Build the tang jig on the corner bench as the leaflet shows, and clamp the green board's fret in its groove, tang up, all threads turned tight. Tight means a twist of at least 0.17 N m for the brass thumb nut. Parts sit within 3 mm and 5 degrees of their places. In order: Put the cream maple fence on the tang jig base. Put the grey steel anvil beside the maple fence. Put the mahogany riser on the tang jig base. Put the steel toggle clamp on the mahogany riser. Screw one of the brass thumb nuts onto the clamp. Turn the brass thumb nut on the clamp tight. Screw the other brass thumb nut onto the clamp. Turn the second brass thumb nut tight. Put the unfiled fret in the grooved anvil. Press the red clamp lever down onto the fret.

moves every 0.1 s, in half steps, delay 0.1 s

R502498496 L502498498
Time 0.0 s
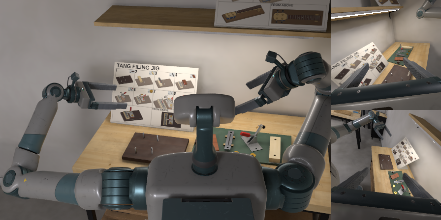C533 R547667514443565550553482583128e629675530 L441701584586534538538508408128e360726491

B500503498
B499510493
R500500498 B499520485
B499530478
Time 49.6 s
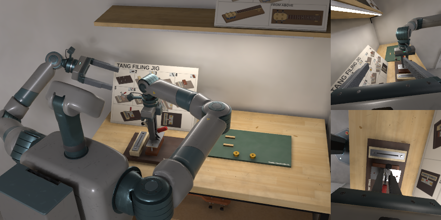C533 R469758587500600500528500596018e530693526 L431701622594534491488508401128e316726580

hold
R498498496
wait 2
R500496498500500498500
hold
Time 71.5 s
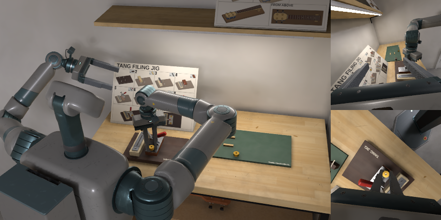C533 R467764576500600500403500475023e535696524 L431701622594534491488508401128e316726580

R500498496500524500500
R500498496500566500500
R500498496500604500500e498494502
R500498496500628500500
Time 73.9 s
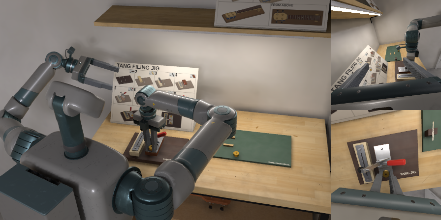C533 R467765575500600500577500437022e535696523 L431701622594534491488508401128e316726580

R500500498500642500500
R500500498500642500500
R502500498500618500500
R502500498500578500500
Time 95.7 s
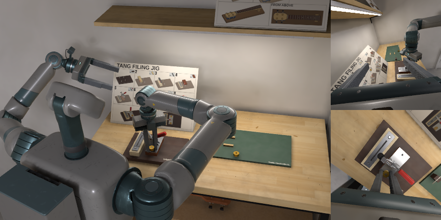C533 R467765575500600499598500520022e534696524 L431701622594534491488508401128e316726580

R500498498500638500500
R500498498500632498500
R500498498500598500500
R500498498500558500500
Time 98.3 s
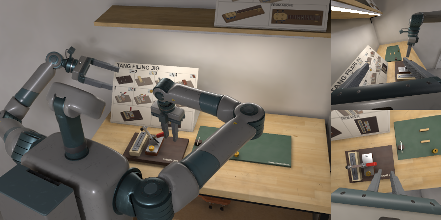C533 R492747570505598520587505451032e554684507 L432701622594534491488508401128e316726580

R643506477509454484500
R647512483501454486500
R647518489493454488500
R642524495484454491500e537508438
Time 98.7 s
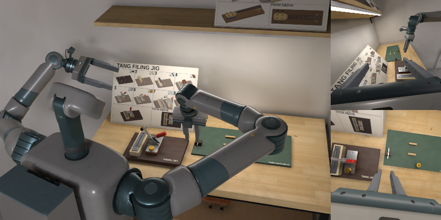C533 R514748567507596526597500475032e567687490 L431701622594534491488508401128e316726580

R638526500478456495500e522510463
R632528504472458499500e511506480
R626530504470458501500
R620532504472462503500
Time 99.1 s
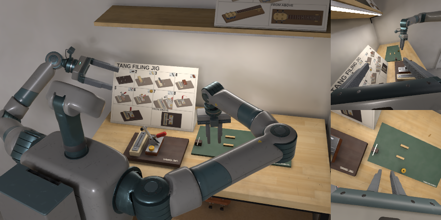C533 R536753568504599515600496499032e572688482 L431701622594534492488508401128e316725580

R610532503476466503500
R590530502482474501500
R568526499488480501500
R544518498492488500500
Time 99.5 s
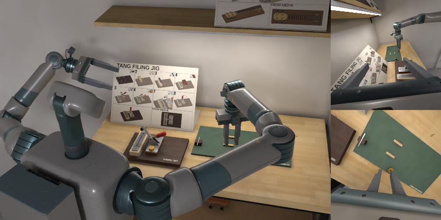C533 R553758569500600502598500518032e572690483 L431701622594534491488508401128e316726580

R528512497
R514508499
hold
hold
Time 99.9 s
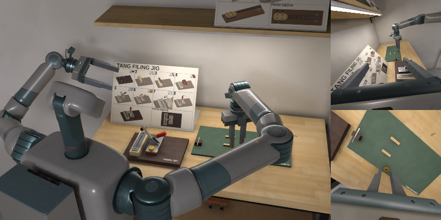C533 R557760569500600499598500521032e571692485 L431701622594534491488508401128e316726580

hold
R500498496
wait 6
R500522498500500500509
R500544498
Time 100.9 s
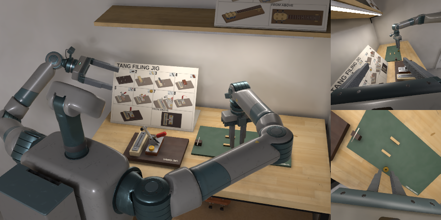C533 R557760569500600499598500521032e571692485 L431701622594534491488508401128e316726580

R500562498
R502560498502498500500
R502548498
R500532496
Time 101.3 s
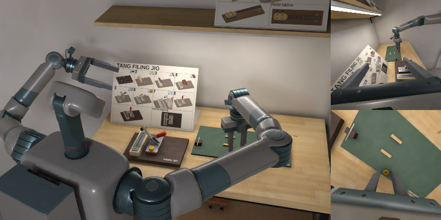C533 R558770569500600499598500522041e571696485 L431701622594534491488508401128e316726580

R500518498
R500508496
hold
hold
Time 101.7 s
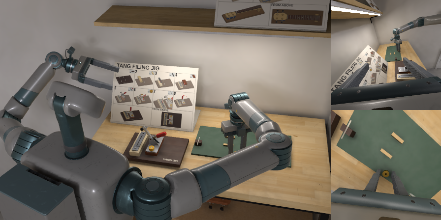C533 R558773569500600500598500522041e571698485 L431701622594534491488508401128e316726580

hold
R500498498500500500476
hold
hold
hold
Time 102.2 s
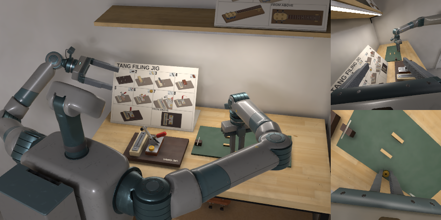C533 R558773569500600500598500522023e571698485 L431701622594534491488508401128e316726580

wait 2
R496478500500498500500
R490460506500492500500
R475454517500478500500
R461462528500464500500
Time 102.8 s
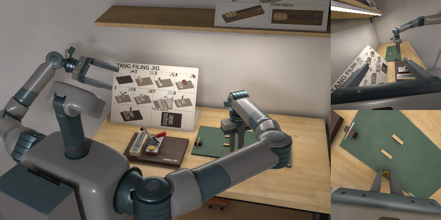C533 R557770570500600500597500525023e571697485 L431701622594534491488508401128e316726580

R448470536500454502500
R444474541500450500500
R442478541500448500500
R442478541502448500500
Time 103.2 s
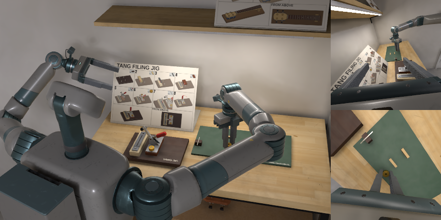C533 R549765576500600499588500547023e567695491 L431701622594534491488508401128e316726580

R442478541502448500500
R442478541502448500500
R442478539500448500500
R440480539500448500500
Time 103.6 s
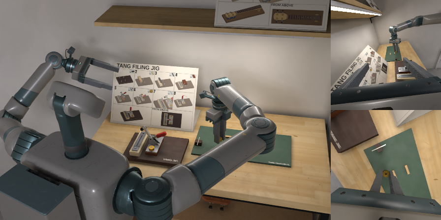C533 R540762583500600500571500571023e562693499 L431701622594534491488508401128e316726580

R440480535500448500500
R440482533500448500500
R439484529502448500500
R437486527502448502500
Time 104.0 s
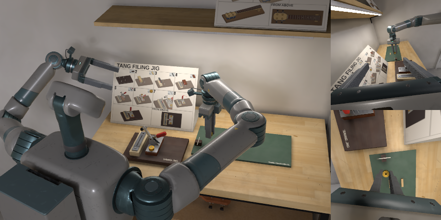C533 R530759589500600500547500588023e555692506 L431701622594534491488508401128e316726580

R437486523500450500500
R435488521500450500500
R433488519500448500500
R433490515500448500500
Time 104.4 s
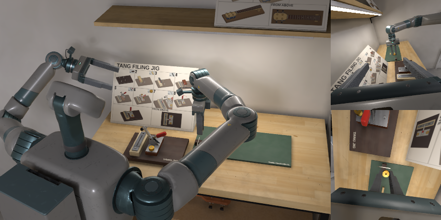C533 R520757593500600500521500598023e549691512 L431701622594534491488508401128e316726580

R431492511500448502500
R432494509500448502500
R432494507500448500500
R430496505500448500500
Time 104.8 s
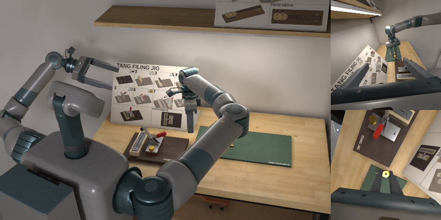C533 R509756596500600499492500600023e544690517 L431701622594534491488508401128e316726580

R428498501500448500500
R426498499500448500500
R428500495500448500500
R428500495500448502500
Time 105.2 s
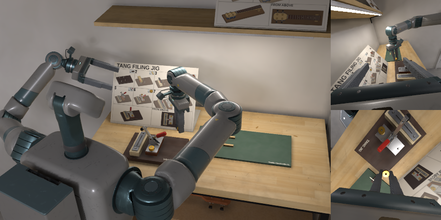C533 R497756596500600499463501593023e538690521 L431701622594534491488508401128e316726580

R428500495500448502500
R426500497500448502500
R426502497502450500500
R428506499502454500500
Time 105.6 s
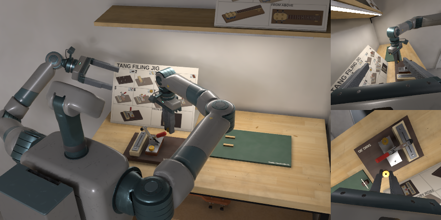C533 R486757596500600499438501579023e533691524 L431701622594534491488508401128e316726580

R436510499502462500500
R448512500500472500500
R462512500500482500500
R476510501500490500500
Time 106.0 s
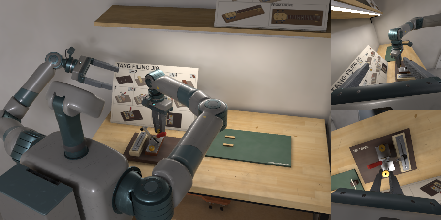C533 R476758596500600500424500564023e527692528 L431701622594534491488508401128e316726580

R486506499
hold
hold
R500498498
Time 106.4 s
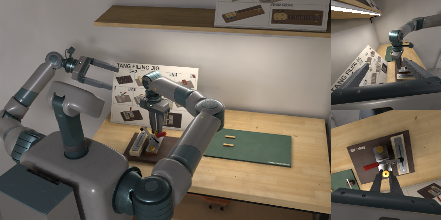C533 R473760597500600500422500562023e525693529 L431701622594534491488508401128e316726580

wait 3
R500502498
R502506498
R502510498
R502510496
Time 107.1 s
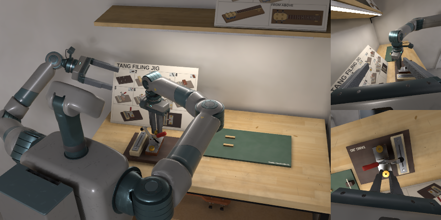C533 R473761597500600500422500562023e525693529 L431701622594534491488508401128e316726580

R500512496
R500514496
R500514496
R500512496
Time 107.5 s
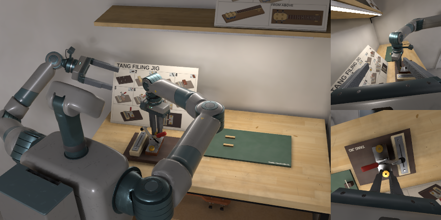C533 R473763597500600500422500562023e525694529 L431701622594534491488508401128e316726580

hold
hold
hold
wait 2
R500500496500544500500
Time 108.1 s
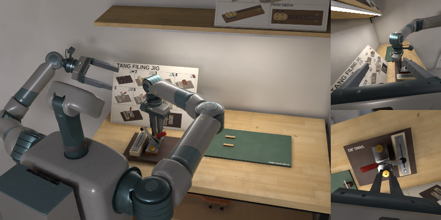C533 R473764597500600500422500562023e525695529 L431701622594534491488508401128e316726580

R500500496500590500500
R500500496500626500500
R500500498500640500500
R498500498500644500500
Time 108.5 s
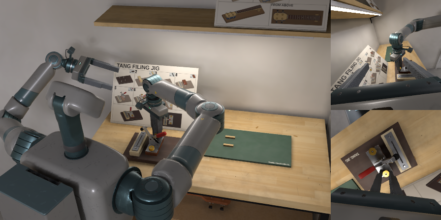C533 R473764597500600500449501586023e525695529 L431701622594534491488508401128e316726580

R498500498500646500500
R498500498502648500500
R498500500502648500500
R498500500502648500500e496496504
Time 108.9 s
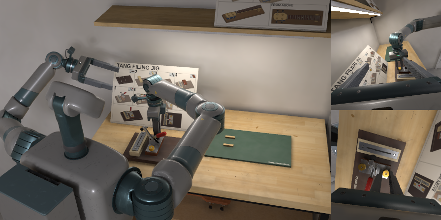C533 R473764597500600499526500597023e525695529 L431701621594534491488508401128e316726580

R500500500502648500500
R500500502502648500500
R500500502502648500500
R500500502502648500500
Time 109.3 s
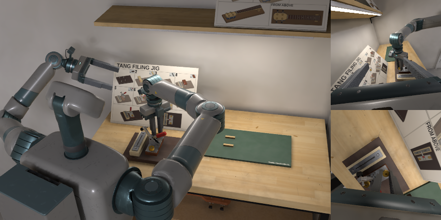C533 R473764596500600500588500548023e525694529 L431701621594534491488508401128e316726580

R500500502502648500500
R502500502502648500500
R502500502502648500500
R502500502500648500500
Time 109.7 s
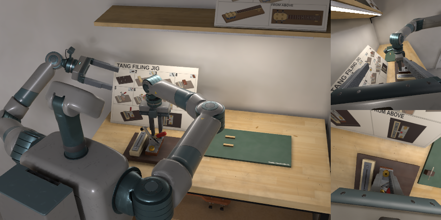C533 R473764596500600500595500470023e525694529 L431701621594534491488508401128e316726580

R504500502500648500500
R504500502500648500500
R504500502500648498500
R504500500500648498500
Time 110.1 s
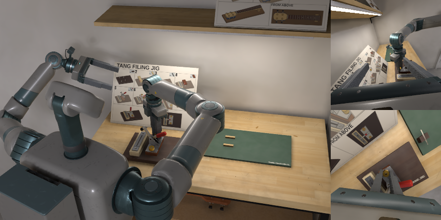C533 R473764596500600500544500410023e525694529 L431701622594534492488508401128e316726580

R504500500500640498500
R504500500500602498500
R504498498500560498500
hold
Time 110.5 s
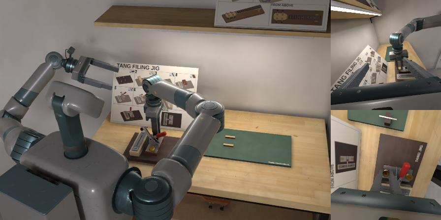C533 R473764597500600500471500404023e525694529 L431701622594534491488508401128e316726580

hold
R504498498
hold
R504500498500494500510
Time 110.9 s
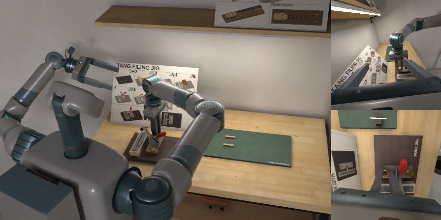C533 R473764597500600500460500408022e525694529 L431701622594534491488508401128e316726580

R504500498500484500509
R504500498500454500500
R502498498500414500500
R500496498500380500500
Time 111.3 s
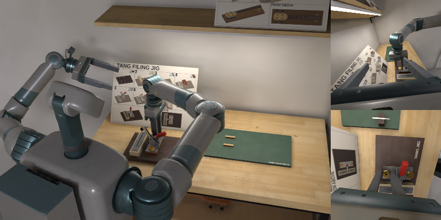C533 R473764597500600500468500405031e525694529 L431701622594534491488508401128e316726580

R500496496502362500500
R500498496502354500500
R500498496502352500500
R500498498500350500500
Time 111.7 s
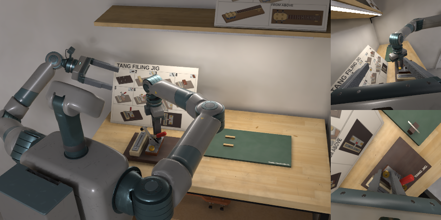C533 R473764597500600500536500407031e525694529 L431701622594534491488508401128e316726580

R500498498500350500500
R500498498500350500500
R500498496502350500500
R500498496502350500500
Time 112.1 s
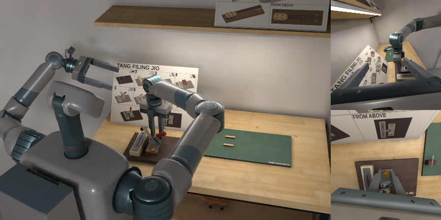C533 R473764597500600500593500464031e525694529 L431701622594534491488508401128e316726580

R502498496502350500500
R502498498500350500500
R500498498500350500500
R500498498500350500500
